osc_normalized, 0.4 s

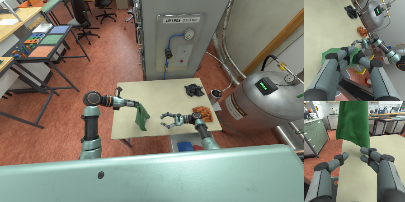R 397 -104 916, 11 97 -22, 99 -11 0, 28, tips 0 -23 145, 12 22 146, -12 22 146. L 437 64 1102, 17 -78 -60, -54 -58 61, 0, tips 0 1 145, 12 -5 148, -12 -1 146. Base. Head -4 58. Camera 121 -5 1640, 53 -4 -85, -7 -100 0

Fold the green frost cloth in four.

[-0.171, 0.169, 0.029, 0.036, 0.003, 0.040, 0.53, 0.000, -0.039, 0.011, 0.000, 0.028, 0.011, 0.000, 0.033, 0.011, 0.000, 0.000, 0.000, 0.000, 0.000, 0.000, 1.00, 0.000, 0.000, 0.000, 0.000, 0.000, 0.000, 0.000, 0.000, 0.000, 0.000, 0.000, 0.000, 0.000, 0.000]
